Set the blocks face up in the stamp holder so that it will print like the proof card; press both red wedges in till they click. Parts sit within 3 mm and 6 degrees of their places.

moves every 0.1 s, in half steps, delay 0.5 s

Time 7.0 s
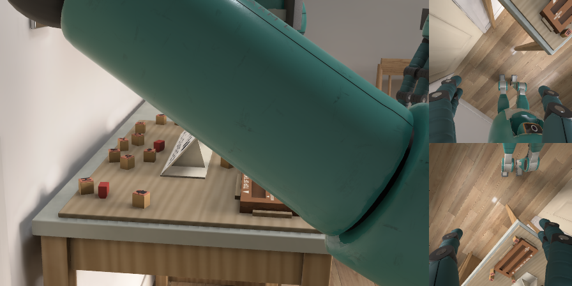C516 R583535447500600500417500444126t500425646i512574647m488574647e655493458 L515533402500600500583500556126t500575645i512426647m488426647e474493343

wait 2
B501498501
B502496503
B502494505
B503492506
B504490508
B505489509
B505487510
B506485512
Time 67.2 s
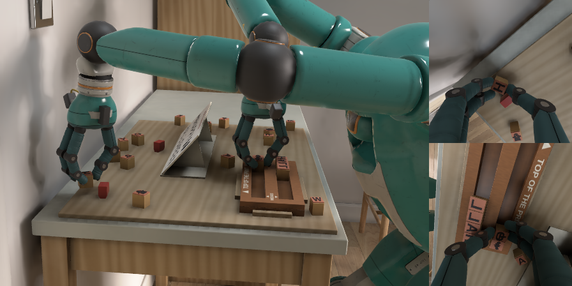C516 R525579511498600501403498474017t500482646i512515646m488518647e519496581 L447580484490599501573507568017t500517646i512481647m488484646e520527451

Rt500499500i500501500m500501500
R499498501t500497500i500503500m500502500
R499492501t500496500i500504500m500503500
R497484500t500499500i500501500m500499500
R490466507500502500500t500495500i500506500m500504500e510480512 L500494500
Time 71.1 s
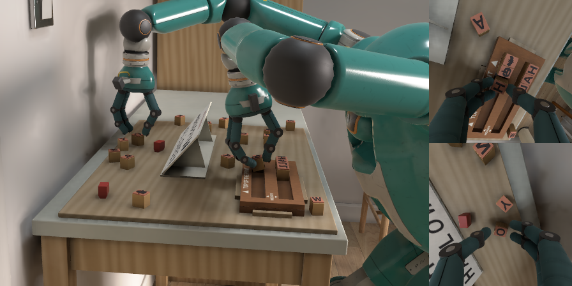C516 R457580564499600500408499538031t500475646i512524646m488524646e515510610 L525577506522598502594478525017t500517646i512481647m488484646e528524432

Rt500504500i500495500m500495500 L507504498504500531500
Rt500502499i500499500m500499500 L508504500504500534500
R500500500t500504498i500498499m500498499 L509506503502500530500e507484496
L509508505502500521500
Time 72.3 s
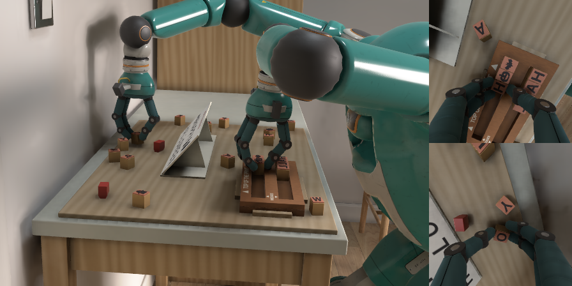C516 R458582564500600500408500538018t500483645i512516646m488519647e515511610 L526580507491599505597508524017t500517646i512481647m488484646e530521429

L500504500t500499500i500501500
L500502500t500501500i500499500m500499500
L500500500t500503500i500498500m500497500
L500494500t500504500i500497500m500496500
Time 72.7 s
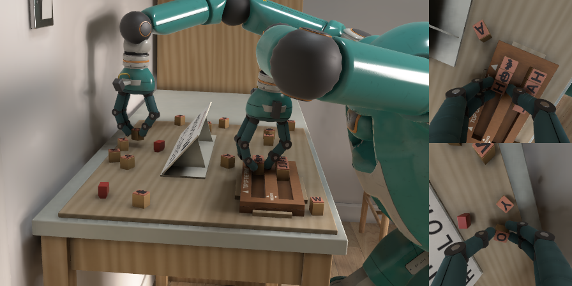C516 R458580564500600500408500538018t500483645i512516646m488519647e515510610 L526580507491599505597507524017t500517646i512481647m488484646e530521430

R500498500 L500488500500496500500t500501500i500501500m500499500
L496478496500486500500t500505500i500497499m500496500
L488474489501472499500t500505500m500496500
R500496500 L478474479504446496500
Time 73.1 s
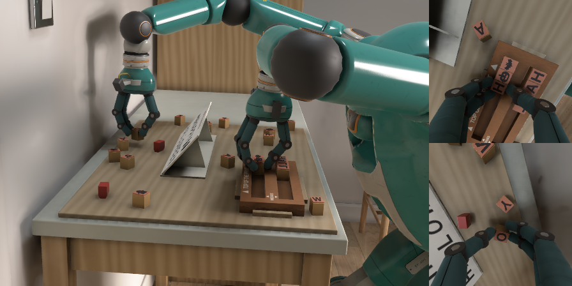C516 R458580564500600500408500538017t500483645i512516646m488519647e515510610 L526580507491599505597507524019t500518646i512479647m488483646e530521430

R501488499 L471480470506422494500i500499500e522486474
R511472488499498499500e506482494 L465484464506408494500m500499500e523484473
R526462478498494496500 L462486461506402494500e525488471
R547452456500488494500 L461486460506398494500e522490477
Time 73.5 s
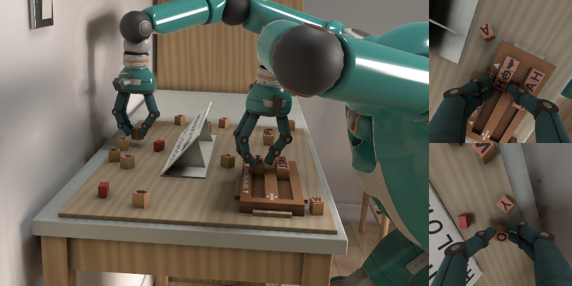C516 R458580564500600500408500538017t500483645i512516646m488519647e515510610 L525576506491599504594507534027t500523646i512477647m488479646e531519429

R566454439500484492500 L461492460506398494500e521492478
R578454427498482490500 L462492461506398494500e519490483
R583454425498480490500 L462494461503398494500
R585456423497480489500 L462494461503400494500
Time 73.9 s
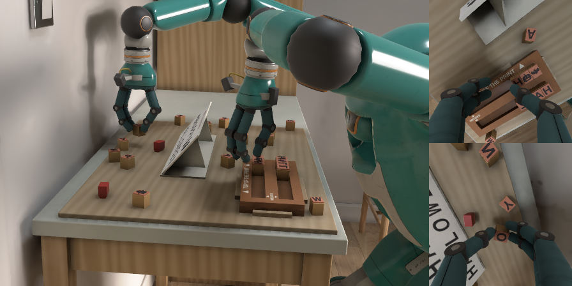C516 R459576562500600500407500537017t500483645i512516646m488519647e516508610 L519572500493600504562502579031t500525646i512476647m488477646e535517425

R586462422497480489500 L461496460501398496500
R586472422497480489500 L461498460501398496500
R586484422497480489500e502484455 L462500461501398496500e510494493
R585496423497480489500e502488452 L462500461500398497500e508492494
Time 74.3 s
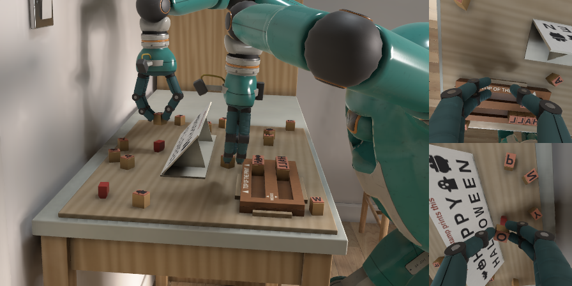C516 R474566549506600499404506526017t500483645i512516646m488519647e517502607 L511570491495600503490496599031t500525646i512476647m488477646e540514420

R585508423494480489500e497498451 L462500461500400497500e506494497
R585520423494480489500 L465502464500408497500
R586530422494480489500 L470504468499418499500
R586538422494480489500 L480502478499442499500
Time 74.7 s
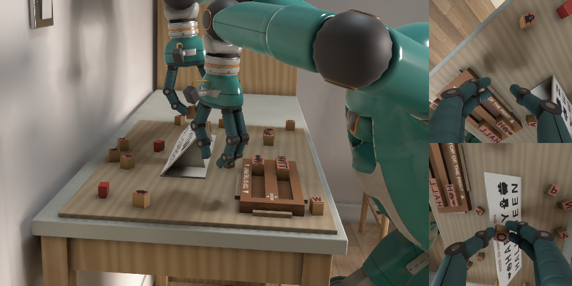C516 R495558529515599499402515509017t500483645i512516646m488519647e518496597 L502570481498600502419498558031t500525646i512476647m488477646e542514417

R583542425494482489500e496522435 L488502489500468500500
R578540430493484490500e500520436 L496500496
R566536439494486492500
R546524458494490494500 L500500500500500500500
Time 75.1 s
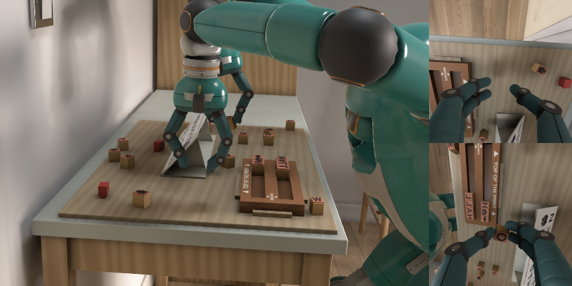C516 R514562512523597498403523493017t500483645i512516646m488519647e517497586 L495570474500600500400500493031t500525646i512476647m488477646e543513417

R525512477497494497500
R511506491
R503502497
hold
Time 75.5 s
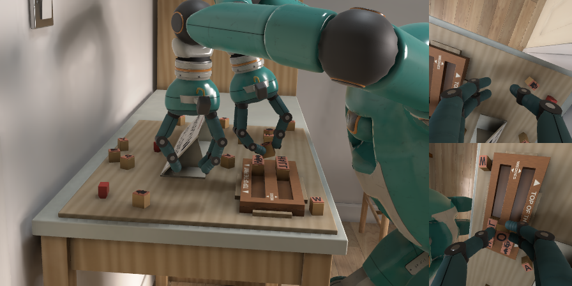C516 R530570497530595498406529480017t500483645i512516646m488519647e517502572 L493570472500600500402500479031t500525646i512476647m488477646e543514417

hold
hold
hold
hold
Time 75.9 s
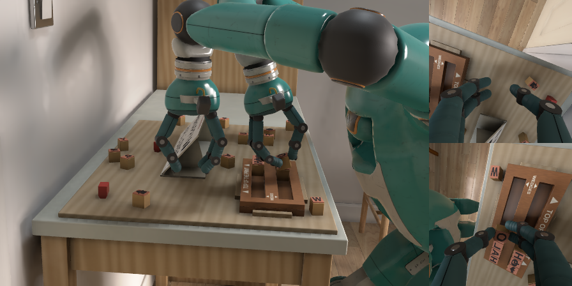C516 R534572494531595498407530477017t500483645i512516646m488519647e517504569 L493570472500600500402500479031t500525646i512476647m488477646e543514417

R503512500502496504500
R504522501504494507500
R503524500503496506500
R500520500
R497514500
hold
R496502499
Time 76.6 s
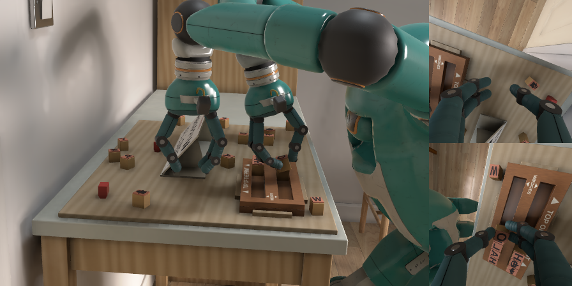C516 R534574494529596499407528475017t500483645i512516646m488519647e518504568 L493570472500600500402500479031t500525646i512476647m488477646e543514417

R496502502502500504500
R499502501502500513500
R503502500502500524500
R507504501504500531500e529450484
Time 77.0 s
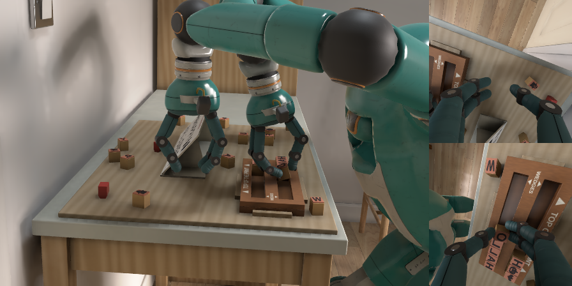C516 R534577494528596500407527475017t500483645i512516646m488519647e517505567 L493570472500600500402500479031t500525646i512476647m488477646e543514417

R509506503504500534500
R509508503502500530500e522472483
R507508504502500521500e507494490
R506506506500500511500e500502497
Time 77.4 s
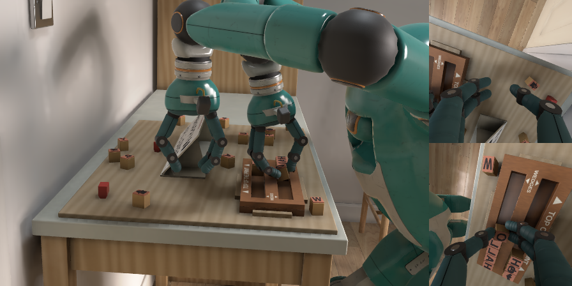C516 R534578494519598501405519475018t500483645i512516646m488519647e519502566 L493570472500600500402500479031t500525646i512476647m488477646e543514417

R503504506
R502504504
hold
hold
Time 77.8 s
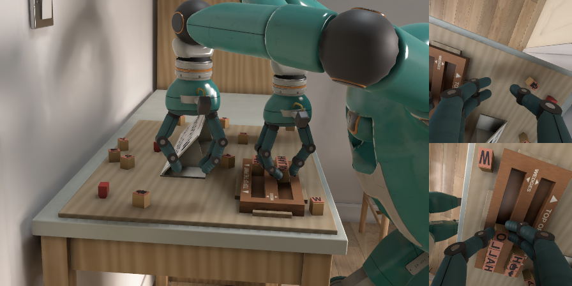C516 R535579494500600503403500476018t500483645i512516646m488519647e524495562 L493570472500600500402500479031t500525646i512476647m488477646e543514417

Rt500502500m500497499
Rt500501500m500499500
Rt500499500i500501500m500501500
R500498500t500497500i500503500m500502500
R500494500t500496500i500504500m500503500
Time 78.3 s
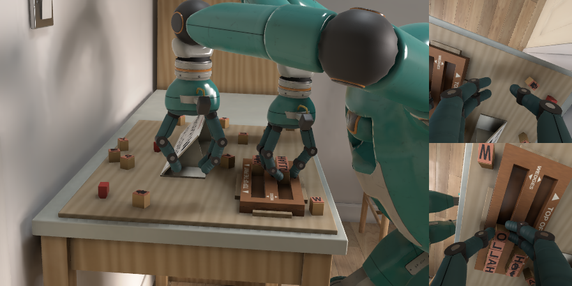C516 R536580495496600502403497476017t500483645i512516646m488519647e523496562 L493570472500600500402500479031t500525646i512476647m488477646e543514417

R501488499500498500500t500500499i500501500m500499500
R503480491500490500500t500496500i500504501m500503500
R508474480500478497500i500504501m500502500
R516480460500458497500t500496501
R524490443500438497500
R528500430498424496500i500502500e513530440
R529508426498418496500t500499500i500501500e517536436
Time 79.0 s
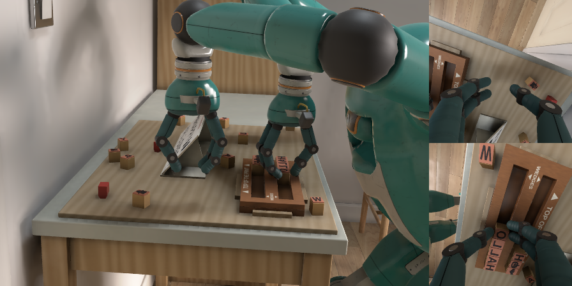C516 R536578495496600503403497474023t500480645i512519646m488521647e524495562 L493570472500600500402500479031t500525646i512476647m488477646e543514417

R529512429498420496500e520540436
R527514440497430497500e519534449
R519510457497452497500e515524464
R509506476499474499500
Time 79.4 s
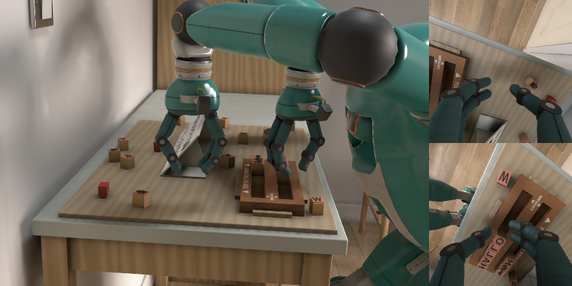C516 R539574487497600502415499448029t500476646i512522647m488523647e525498557 L493570472500600500402500479031t500525646i512476647m488477646e543514417

R503502491499488501500
hold
R500500500
hold
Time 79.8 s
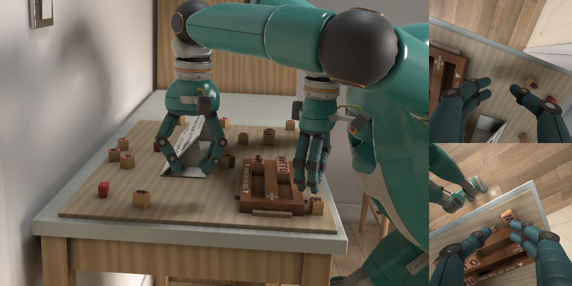C516 R545576472500600500457500410031t500476646i512523647m488523647e529506544 L493570472500600500402500479031t500525646i512476647m488477646e543514417

hold
hold
hold
R496506496500496500500
